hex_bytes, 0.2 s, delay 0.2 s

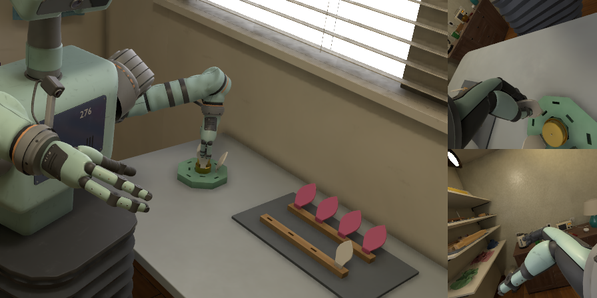R -73 402 670, 91 37 20, 28 -17 -94, 81, tips 13 -10 103, 18 89 104, 3 90 105. L 23 827 1583, -2 95 30, -5 -30 95, 2, tips 13 -32 105, 18 -46 106, 3 -47 106. Base. Camera 937, 4 46 89, 100 -9 0

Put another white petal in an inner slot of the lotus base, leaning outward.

8008038068008008000008008008008008008008008008007FF7F3809800800800FFF800800800800800800800800800800800800
